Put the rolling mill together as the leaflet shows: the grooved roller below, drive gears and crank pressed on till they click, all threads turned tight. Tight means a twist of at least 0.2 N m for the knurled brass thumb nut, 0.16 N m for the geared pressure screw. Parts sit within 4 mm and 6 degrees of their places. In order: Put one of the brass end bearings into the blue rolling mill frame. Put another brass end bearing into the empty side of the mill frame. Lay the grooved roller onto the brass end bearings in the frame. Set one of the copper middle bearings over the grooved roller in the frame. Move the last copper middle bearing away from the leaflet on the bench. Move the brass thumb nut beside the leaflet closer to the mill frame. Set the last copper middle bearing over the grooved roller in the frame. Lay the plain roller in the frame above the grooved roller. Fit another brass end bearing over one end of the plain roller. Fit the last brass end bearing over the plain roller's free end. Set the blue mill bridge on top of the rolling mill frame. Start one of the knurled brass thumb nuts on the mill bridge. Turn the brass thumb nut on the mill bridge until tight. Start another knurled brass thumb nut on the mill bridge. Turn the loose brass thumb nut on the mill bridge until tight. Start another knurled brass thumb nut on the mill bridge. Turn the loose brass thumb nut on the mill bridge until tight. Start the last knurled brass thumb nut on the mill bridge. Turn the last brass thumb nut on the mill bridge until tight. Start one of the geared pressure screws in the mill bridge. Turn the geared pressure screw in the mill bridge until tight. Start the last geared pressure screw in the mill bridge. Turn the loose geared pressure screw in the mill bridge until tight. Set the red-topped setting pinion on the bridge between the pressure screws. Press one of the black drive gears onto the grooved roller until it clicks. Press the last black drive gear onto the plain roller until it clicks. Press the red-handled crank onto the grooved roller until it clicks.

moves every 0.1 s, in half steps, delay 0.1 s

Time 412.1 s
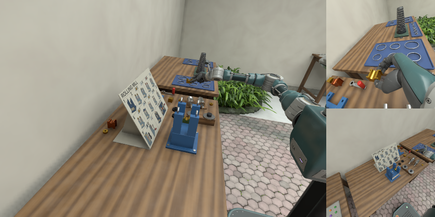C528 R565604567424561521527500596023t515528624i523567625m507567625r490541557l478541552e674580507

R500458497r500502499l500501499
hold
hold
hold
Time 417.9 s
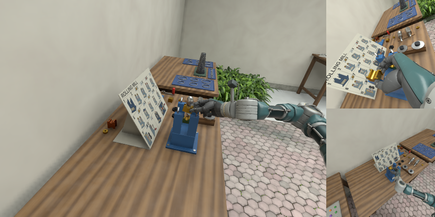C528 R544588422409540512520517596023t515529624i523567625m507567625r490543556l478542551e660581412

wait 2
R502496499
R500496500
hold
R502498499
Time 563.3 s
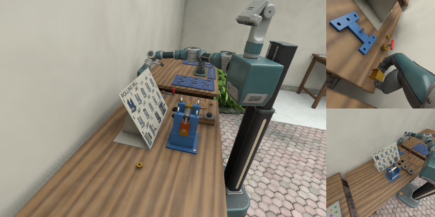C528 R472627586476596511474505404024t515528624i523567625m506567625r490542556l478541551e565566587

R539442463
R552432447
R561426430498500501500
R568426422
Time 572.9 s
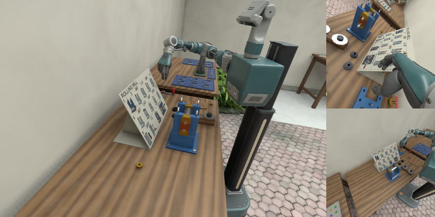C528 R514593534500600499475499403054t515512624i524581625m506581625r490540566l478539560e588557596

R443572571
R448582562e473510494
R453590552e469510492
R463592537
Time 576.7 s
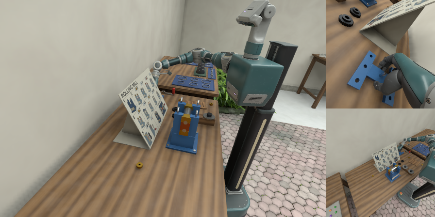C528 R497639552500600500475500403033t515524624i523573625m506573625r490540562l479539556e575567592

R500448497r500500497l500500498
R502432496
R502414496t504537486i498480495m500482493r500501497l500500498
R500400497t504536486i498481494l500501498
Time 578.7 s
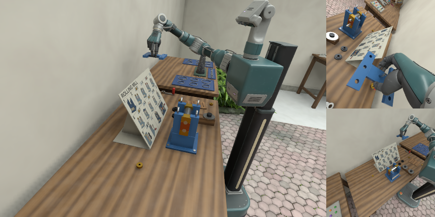C528 R496562552499600500475500403034t515523624i524571625m506572625r490543556l478542551e570551590

hold
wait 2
R504496499
hold
R505494496
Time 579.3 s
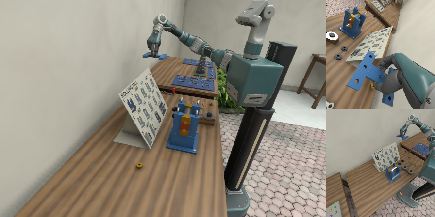C528 R496563552499600500475500403034t515523624i524571625m506572625r490543556l478542551e570551590

hold
R505492493500502500500
R508494479500508500500
R517496459500514500500
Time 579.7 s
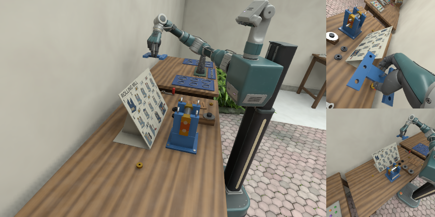C528 R497563552500600500474500403034t515522624i524571625m506572625r490543556l478542551e570551590

R527500434500522500500
R535500416500530500500
R541502401500538500500
R544504392500540500500
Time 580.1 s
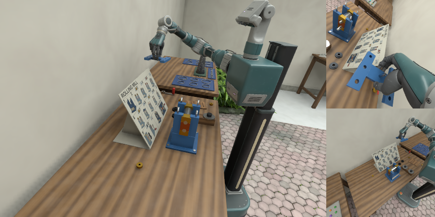C528 R502564538500600501458500409034t515522624i524571625m506572625r490543556l478542551e574552592

R546504388500542500500e504492502
R545504387500542500500e492484497
R545504387498542501500
R545506387499542498500t504532488i497483495
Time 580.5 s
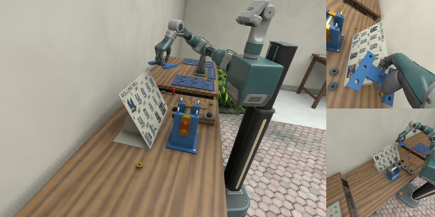C528 R511566516500600502433501426034t515523624i524571625m506572625r490543556l478542551e574550592

R545506387499542498500
R545506387499542498500
R546506388499542498500t504534488i498482495
R546508388499544498500t504535487i499481495m500483494
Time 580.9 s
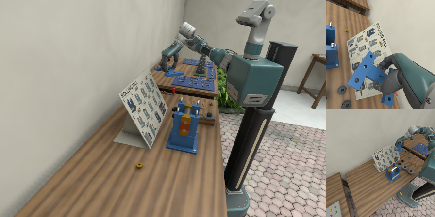C528 R520569491500600502413501451034t515523624i523572625m506572625r490543556l478542551e557542580

R546510388500544500500
R545510387502542499500e410432369
R546510388502542499500m499483493
R544512390500544500500t503534488
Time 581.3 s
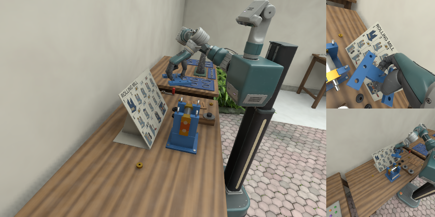C528 R528572471501600502403501475034t516523624i524572625m507572625r490543556l478542551e542533562

R547516390500544500500e459438334
R543516391500542500500t503533488i498482495m499484494e487428336
R541518398502540499500e513422348
R537520412500536500500e518448365
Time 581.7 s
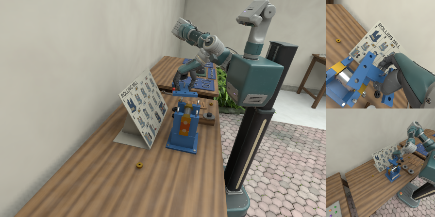C528 R536576449501600502400501505034t516523624i524571625m506572625r490543556l478542551e533519528

R529520432500528500500e511480397
R519520454499520498500e505502429
R510512478499512498500
hold
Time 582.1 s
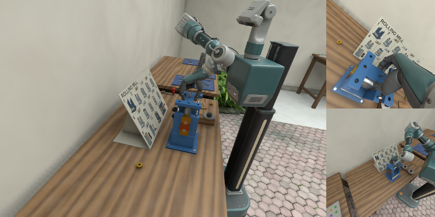C528 R541581436502600502403502523034t516523624i524572625m506572625r490543556l478542551e535513505

hold
hold
hold
hold
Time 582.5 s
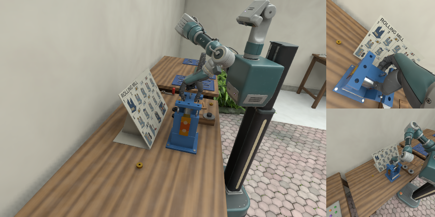C528 R541581436502600502403502524034t516523624i524572625m506572625r490543556l478542551e535513503

hold
R501494502
hold
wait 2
R503500497500498503500
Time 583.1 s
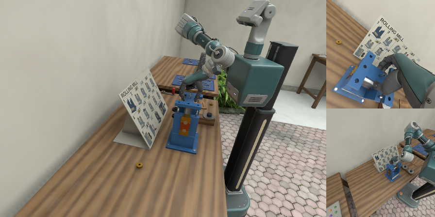C528 R541581437502600502403502524034t516523624i524572625m506572625r490543556l478542551e535513504

R502506496500496503500
R503508497
R502506499
R503504500
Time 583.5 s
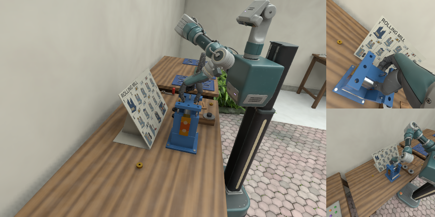C528 R541583436501600502403501522034t516523624i524571625m506572625r490543556l478542551e535514503

R502504499
R502504499t502533489
R502504499
R503500500
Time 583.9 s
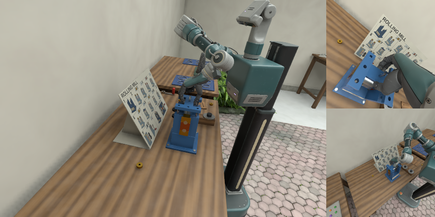C528 R541585436501600502403501522034t515523624i524571625m506572625r490543556l478542551e534515503

hold
hold
R503504500t503532489i498483495m500485494
R503514500
R503520500t503531489
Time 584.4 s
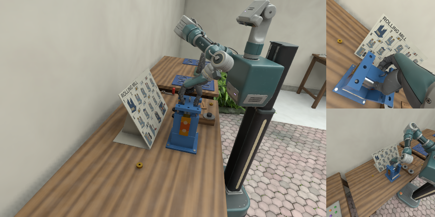C528 R541586436501600502403501523034t515522624i524571625m506572625r490543556l478542551e534516502

R502518499
R502514499
R503510497t503533488
hold
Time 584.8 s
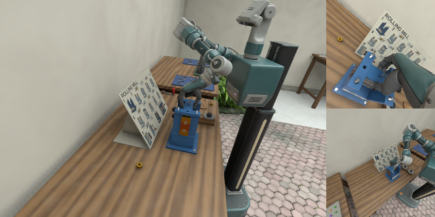C528 R541591436501600502403501523034t515522624i524571625m507572625r490543556l478542551e533518501

R503496500
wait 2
R503500500t501517496i499491498m499492498
R503498500t501500500i500499500m500499500
Rt500499500i500501500m500501500
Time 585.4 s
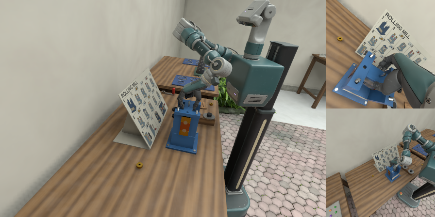C528 R541592436501600502403501523034t515522624i524572625m507572625r490543556l478542551e533518501

R502496499t500499500i500501500m500501500
Rt500499500i500502500m500502500
R503494500t500498500i500503500m500502500
R503490500t500492500i500507500m500507500r500498503l500499503
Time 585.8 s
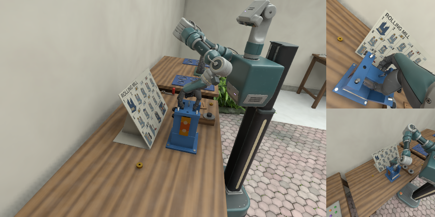C528 R541591436501600502403501523039t515520624i524574626m507574626r490543556l478542551e533518501

R503482500t500493500m500506500r500499503
R502468499t500496500i500503500m499503500r500498506l501498506
R498456507500498500500l500499504
R488452535500488500500t500501500l500500503
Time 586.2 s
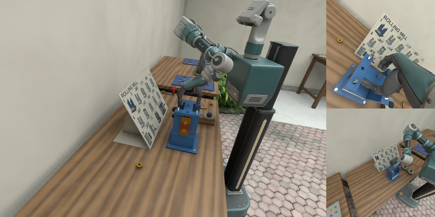C528 R541585437501600502402501522051t515513624i524580626m506580626r490541562l478540556e534516503

R474454568498478501500r500500502l500500502e505484610
R465456594498470501500r500500502
R462460608500468500500r500500502
R461470614500466500500r500500502l501500501
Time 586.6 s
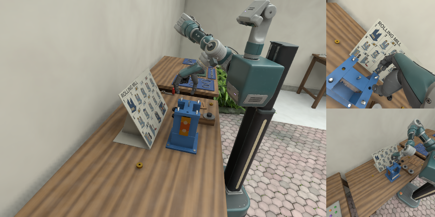C528 R535577451501600501400500506050t515514624i524579626m506579626r490541564l478540558e535514522

R462480615500466500500
R465488618500464503500l501500501
R465494618500466503500r500499501e582570664
R466496620501466502500l500499501
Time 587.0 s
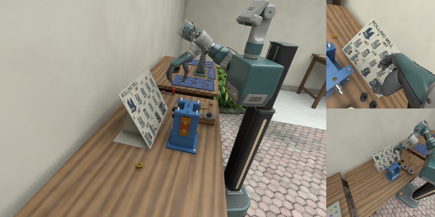C528 R527573475500600501402500482050t515514624i524579626m506579626r490541565l479540559e543523558

R465496618501466502500
R464500619501466502500
R461504619500466500500
R461508619500466500500
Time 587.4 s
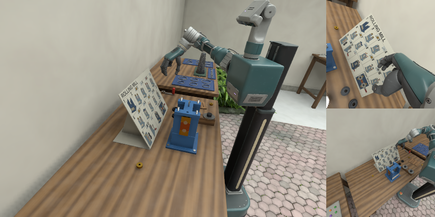C528 R520573499500600501409500459050t515514624i524579626m506579626r490540566l478539560e564539584

R462514618501466502500
R461518616503466503500
R460524615501466502500
R457528615501464502500
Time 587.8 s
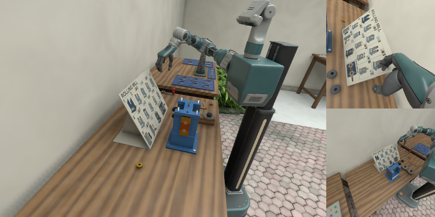C528 R512577523500600500421500439050t515514624i524579626m506579626r490540566l478539560e582551595

R454532612501464502500
R444538600501464502500
R431548585501464502500
R416558562501468502500e440492480
